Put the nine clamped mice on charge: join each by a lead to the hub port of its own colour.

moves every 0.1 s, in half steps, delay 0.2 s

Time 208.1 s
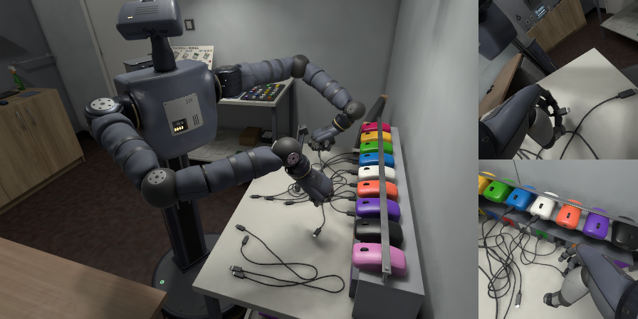C531 R548638420492588547592525469050t515502624i515591625m506543574r490540566l479539559e451597384 L574652509496600505597505475001t517465605i519444608m507455563r490457556l478458551e559578557

Re498502499 L526464529509568499500e504484495
Re498502499 L529472522509562499500e504472493
L529476513507554498500e503470490
R501500498 L531478508508552496500e500472494
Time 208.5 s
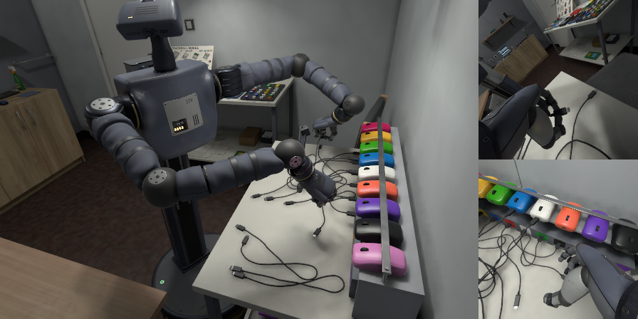C531 R549637420492587548592525471050t515502624i515591625m506543574r490540566l479539559e452598384 L579643517500599512572508431001t517465605i519444608m507455563r490456556l478458551e559576556

L541482504506560494500e502480494
L550482501506566494500
L553484498506568494500
L554486494504568493500e492520520
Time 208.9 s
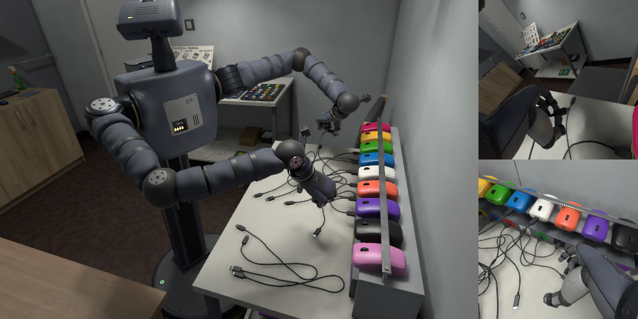C531 R549638419492587548592525471050t515502624i515591625m506543574r490540566l479539559e452598384 L587639520509599514537510408001t517465605i519444608m507455563r490456556l478458551e559570555

L551488491504568493500e486528531
L547492492502560492500e483524533
L541496490500544494500e488512519
L530498491501526496500e498504508
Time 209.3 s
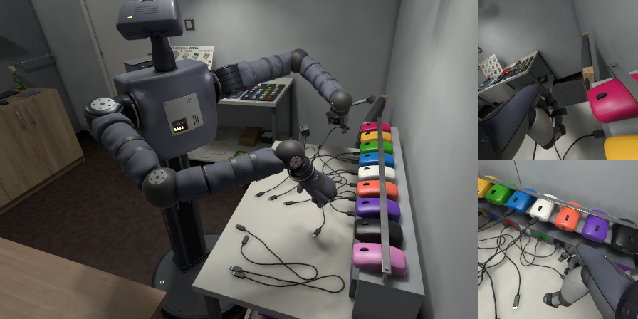C531 R549638420492587548592525471050t515502624i515591625m506543574r490540566l479539559e452598384 L599636518520597511487513402001t517465605i519444608m507455563r490456556l478458551e557573559

L516500495e501502503
hold
L500500500
hold
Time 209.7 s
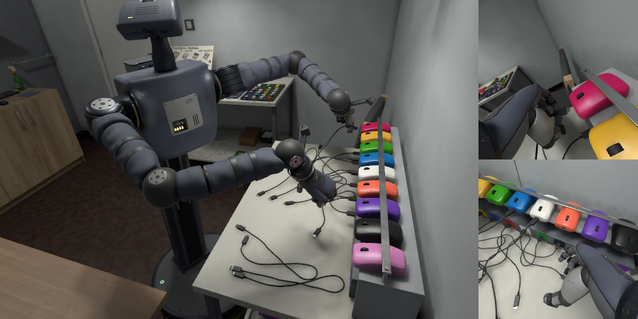C531 R549638420492587548592525471050t515502624i515591625m506543574r490540566l479539559e452598384 L606635516524597507466515407001t517465605i519444608m507455563r490456556l478458551e556575561

L500500500496500499500
L501500498489496501500
L503498499483492501500
L503498499480490502500
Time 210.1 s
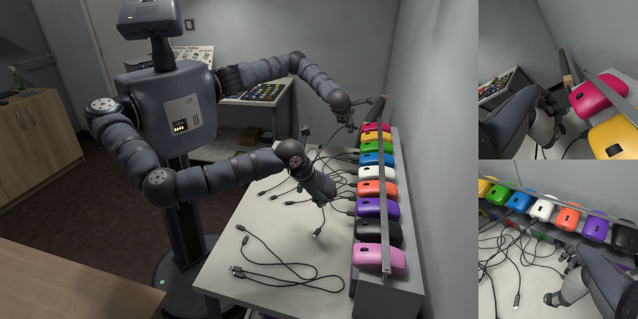C531 R549638420492587548592525471050t515502624i515591625m506543574r490540566l479539559e452598384 L606635516525597506466514407001t517465605i519444608m507455563r490456556l478458551e556575562

L503500499480490502500
L503500499480490502500
L500498500483490501500
L500498500
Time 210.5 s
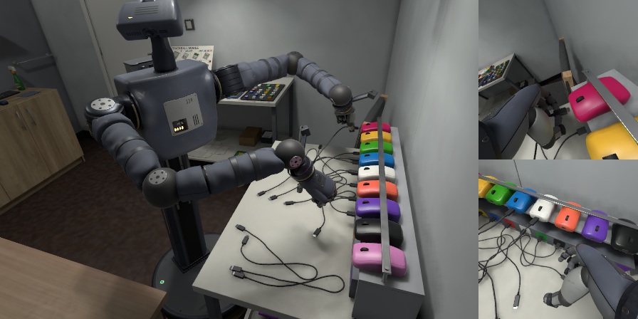C531 R549638420492587548592525471050t515502624i515591625m506543574r490540566l479539559e452598384 L607635516524597494473501404001t517465605i519444608m507455563r490456556l478458551e554576564

L500500500496498499500
hold
hold
hold
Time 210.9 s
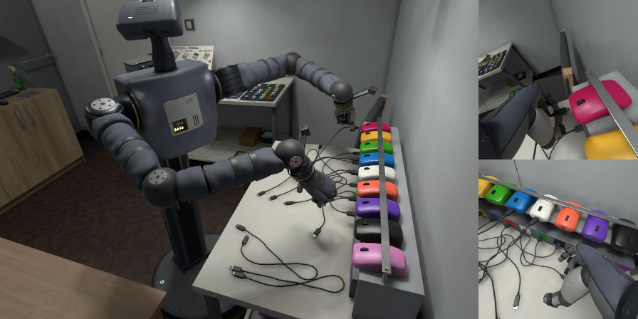C531 R549638420492587548592525471050t515502624i515591625m506543574r490540566l479539559e452598384 L607635515524596487477493403001t517465605i519444608m507455563r490456556l478458551e553577566

L501500498501500503500
L503500499
L504500499
hold
L503500499
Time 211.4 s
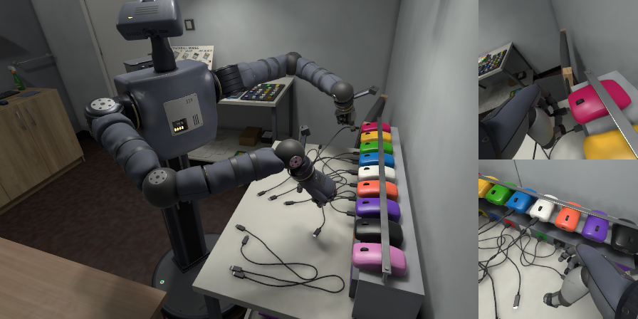C531 R549638420492587548592525471050t515502624i515591625m506543574r490540566l479539559e452598384 L607635515523597488478493403001t517465605i519444608m507455563r490456556l478458551e553576566

hold
L503498497
L505498497
hold
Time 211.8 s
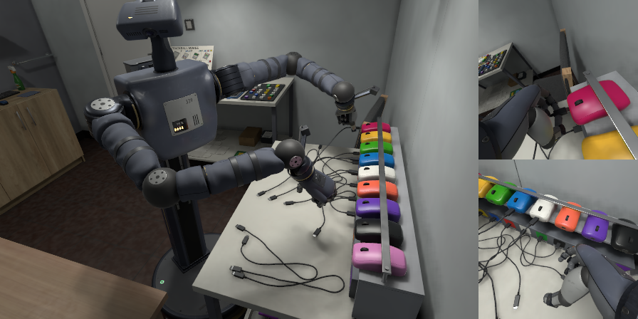C531 R549637420492587548592525471050t515502624i515591625m506543574r490540566l479539559e452598384 L608635515523597488478493403001t517465606i519444608m507455563r490456556l478458551e554576565

hold
hold
hold
R500500500 L504500499
